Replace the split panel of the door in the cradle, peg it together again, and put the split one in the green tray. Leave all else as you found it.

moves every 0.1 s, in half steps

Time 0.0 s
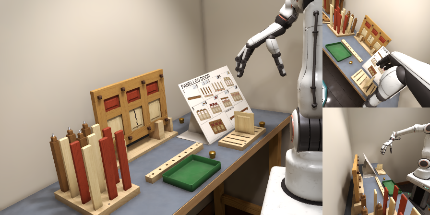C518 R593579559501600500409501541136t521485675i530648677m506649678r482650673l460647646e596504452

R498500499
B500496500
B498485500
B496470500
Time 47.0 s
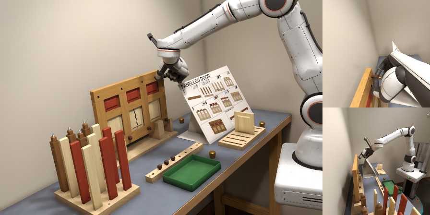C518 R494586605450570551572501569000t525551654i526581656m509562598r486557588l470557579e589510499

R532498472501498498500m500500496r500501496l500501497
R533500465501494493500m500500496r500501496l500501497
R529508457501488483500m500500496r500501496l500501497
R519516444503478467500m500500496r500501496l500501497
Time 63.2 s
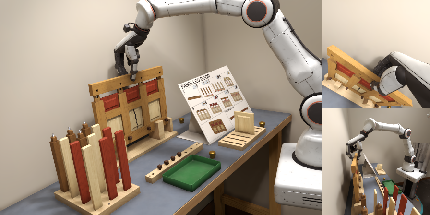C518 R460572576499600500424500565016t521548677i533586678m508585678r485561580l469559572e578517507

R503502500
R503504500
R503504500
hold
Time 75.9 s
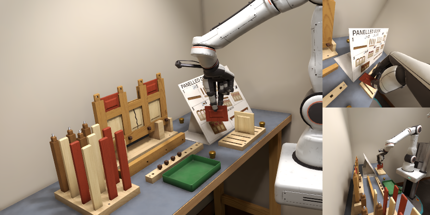C518 R549612563505600497546501589003t522553676i534576679m510577678r486560580l469560572e616504484

R584580497499542494500
R565574498499532494500
R541564499499522494500
R521554499
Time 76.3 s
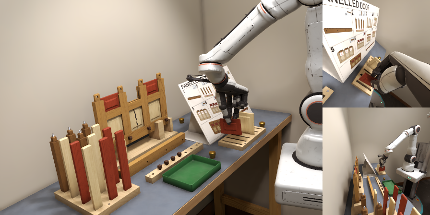C518 R561627563506600495564500577003t522553676i534576679m510577678r486560580l469560572e611504488

R508542499
R503528500
R500516500
Rt503519494r500501499
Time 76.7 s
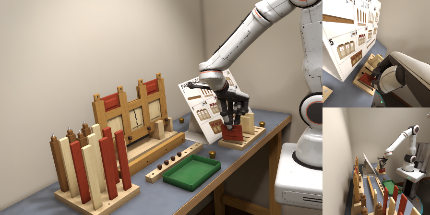C518 R562633563507600495564499577003t522553676i534576679m510577678r486560580l469560572e607505490

hold
hold
R501500498502502501500
R500502497503504500500
R499504494504504498500
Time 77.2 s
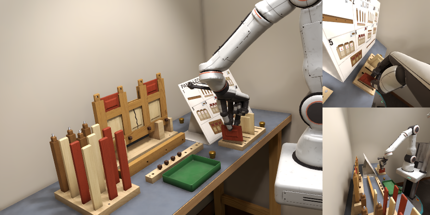C518 R562633562507600496565498576003t522553677i534576679m510577678r486561579l469560572e607505491

R498506493506504499500
R499508494504504498500
R500508497
R497508500
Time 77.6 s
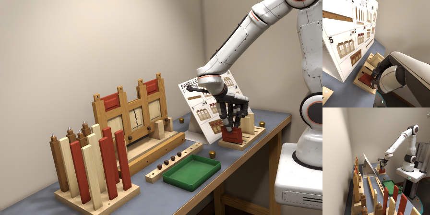C518 R561635561508600499567495574003t522553677i534576679m510577678r486561579l469560572e604505492

R498506503
R496504505502500501500
R498502503502500504500
R500504500504500505500
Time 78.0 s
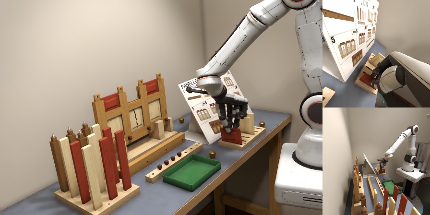C518 R561636562507600499567496574003t521553677i534576679m509577678r486561579l469560572e603506492

R505506496507500508500
R506508495507500508500
R506508495507500508500
R505508496
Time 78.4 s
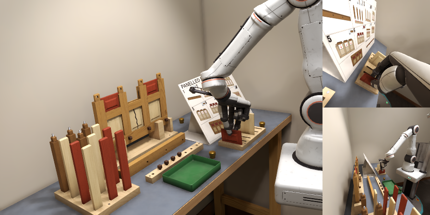C518 R561638561502600504567496574003t521553677i534576679m509577677r486561579l469560572e606505490

R504506498
hold
Rt504519494m499493497
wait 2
Rt502510497i499494498m499496498
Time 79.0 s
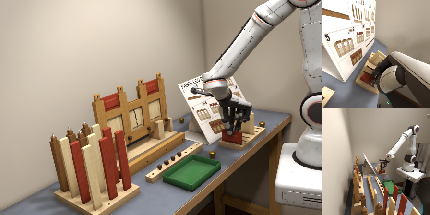C518 R562639561502600504567496574003t522553677i534576679m509577678r486561579l469560572e606505490

R500498500t500499500i500499500m501500500
R500494500i500501500m500501500
R500488500t500499500i500502500m500502500
R500466500t500499500i500502500m500502500
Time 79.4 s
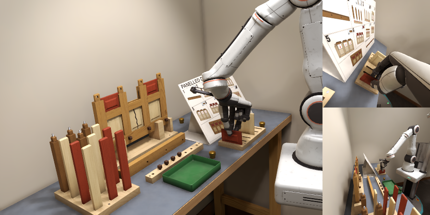C518 R562638561502600504567496574006t521551677i534578679m509579678r486561579l469560572e607505490

R496444499500498500500t500501500i500499500m500499500
R472434501500486500500t500496500i499505500m500505500r500499501l500499501
R445432503500472497500t500490500i500514501m500510500r500498506l501498505
R415438505499460494500t500486500i499510499m500515500r500498505l500498504
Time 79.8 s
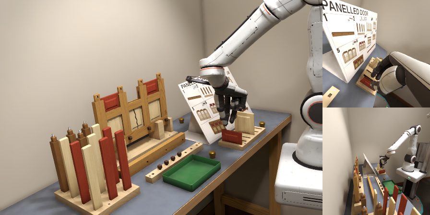C518 R556624561502600505559495580016t521547677i534584679m509584678r486559581l469558574e613504486

R392442505499448492500t500491500i500512499r500498509l501498508
R381444503499442492500i500506499l500499505
R379444505498442493500r500500505l500500504
R382444505498442496500r500500503l500500502
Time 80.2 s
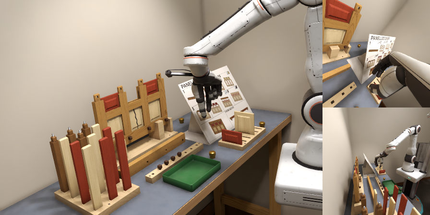C518 R531612562507600505523493597036t521538677i534595678m509595678r486558590l469557581e609504487

R382442505498442496500r500500503l501500502
R382442505498442496500r500500503l501500502
R381444506498442496500r500500502l501500502
R384446506500444497500l500499501
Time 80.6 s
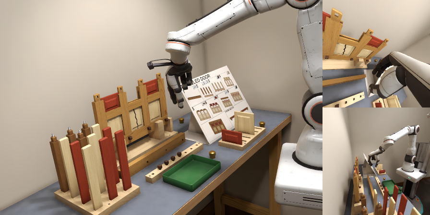C518 R506600564511599507479495598036t521538677i534595678m509595678r486558593l470557583e602506490

R388446507500446497500l500499501
R390454511500448497500
R392464515498454499500
R396476523498460499500
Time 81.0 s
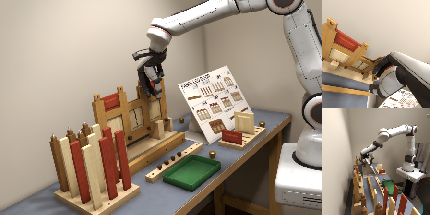C518 R481590566513599510444498583036t521538677i534595678m509595678r486557594l469556584e590509495

R405486527499466502500l501500500
R413496531499472502500
R427506529499478502500
R447522522500484503500
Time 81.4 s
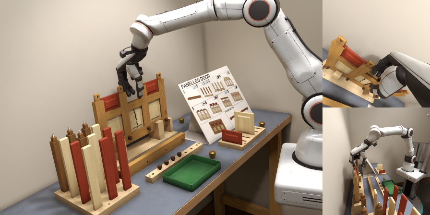C518 R462589572513598512427501569036t521538677i534595678m509595678r486557594l470556584e576517502

R469534514500490503500
R487542507
R498546503
R502538501500500503500
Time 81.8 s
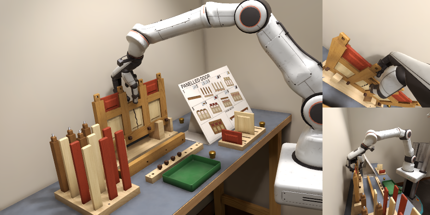C518 R457598574512598512424501565036t521538677i534595678m509595678r486557594l470556584e572520505

R502520501t500504500i500497500m500497500
R503508500t500506500i500494500m500494500
Rt500506500
R503498500t500505500i500494500m500494500
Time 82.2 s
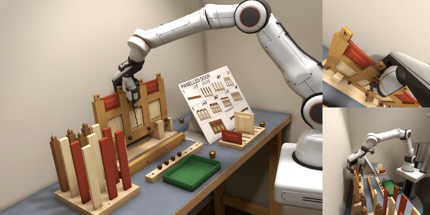C518 R457601574511599513424500565028t521542677i534591678m509591678r486557594l470556584e572520505

Rt500505500i500494500m500494500
Rt500505500i500494500m500494500
Rt500500499i500494500m500498500
Rt500506498i499497499m499498499
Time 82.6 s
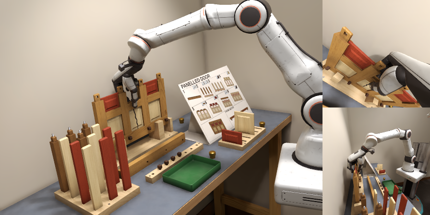C518 R457601574511599513424500565019t521544677i534585679m509585679r486557594l470556584e572520505

Rt501514496i499495498m499495497r500500496l500500497
Rt502521494i498493497m499492496l501500496
Rt502521494i499492497r500500496
Ri498491497m500491496r500500496l501501496
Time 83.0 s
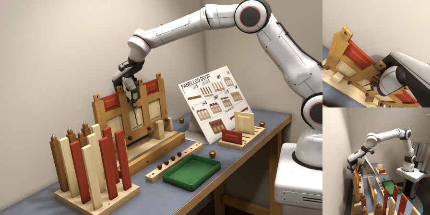C518 R457601574511599513424500565017t521547677i534585678m509585678r486557590l470556581e572520505

Rr500500496
Rr500500496l500501497
Rr500501496l500501497
R502496501
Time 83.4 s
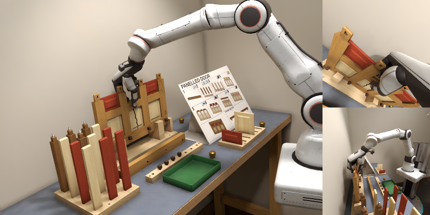C518 R457601574511599513424500565017t521547677i533585678m509585678r486557586l470557577e572520505

R502488501r499501496l500501497
R503478500
R503458500r499501497l500501498
R503440500
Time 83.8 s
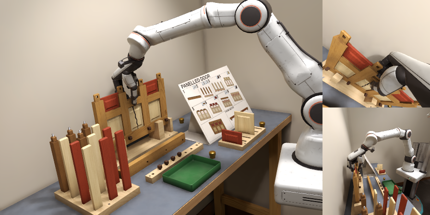C518 R457596574511599513424500565017t521547677i533585678m509585678r486558581l469558574e572520505

R503424500r500502498l500501499
R501414498
R504410498
R508420493
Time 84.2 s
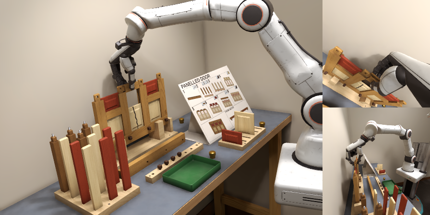C518 R457579574511599513424500565017t521547677i533585678m509585678r486560580l469559573e573519504

R521438483
R536456467
R548476441
R551490418
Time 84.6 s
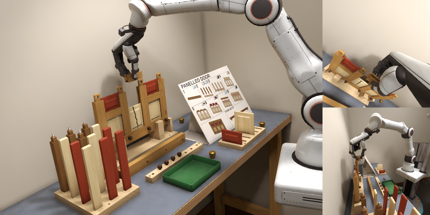C518 R464569567511599513424500565017t521547677i533585678m509585678r486560580l469559572e581514499

R546510402
R541530395
R531556398
R525576403498500499500
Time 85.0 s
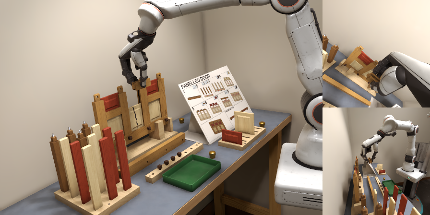C518 R472573548510599514424499565017t521547677i533585678m509585678r486560580l469559572e594507490

R520586409
R519586411
R520586412
R520586412500498500500
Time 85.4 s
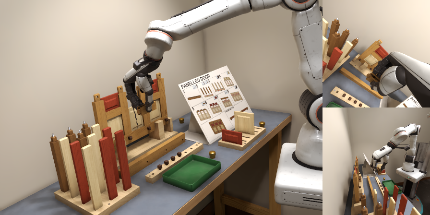C518 R476594525510599514424499565017t521547677i533585678m509585678r486560580l469559572e598506486

R520588409
R519586411
R520586412497500500500
R520586412
